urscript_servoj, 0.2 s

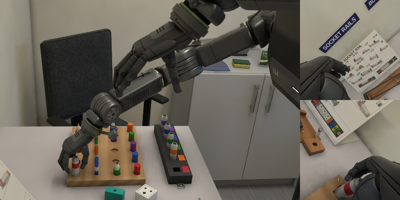R joints 57 12 -71 45 48 -38 18, 672 -79 48, 0 0 -100, 94 34 0, 29, tips 12 18 105, 20 60 105, 6 61 106, -8 34 56, -18 33 50. L joints -24 131 34 107 101 -54 46, 529 267 465, 0 0 -100, -100 0 0, 81, tips 13 10 103, 18 -89 104, 3 -90 105, -11 -90 102, -24 -88 86. Torso joints 816. Base. Camera 621 836 720, -15 -89 -43, -99 13 7
servoj([0.9956, 0.2099, -1.2403, 0.7775, 0.8412, -0.6709, 0.3116]) # right
rq_move(162) # right
set_thumb([0.012, 0.018, 0.105]) # right
set_index([0.020, 0.060, 0.105]) # right
set_middle([0.006, 0.061, 0.106]) # right
set_ring([-0.008, 0.034, 0.056]) # right
set_little([-0.018, 0.033, 0.050]) # right
servoj([-0.4109, 2.2947, 0.5957, 1.8753, 1.7651, -0.9414, 0.7983]) # left
rq_move(0) # left
set_thumb([0.013, 0.010, 0.103]) # left
set_index([0.018, -0.089, 0.104]) # left
set_middle([0.003, -0.090, 0.105]) # left
set_ring([-0.011, -0.090, 0.102]) # left
set_little([-0.024, -0.088, 0.086]) # left
set_torso([0.816])
set_base([0.000, 0.000, 0.0000])

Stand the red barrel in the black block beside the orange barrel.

servoj([0.9941, 0.2137, -1.2409, 0.7844, 0.8381, -0.6727, 0.3158]) # right
set_thumb([0.012, 0.019, 0.105]) # right
set_ring([-0.008, 0.034, 0.055]) # right
set_base([0.000, 0.000, 0.0002])
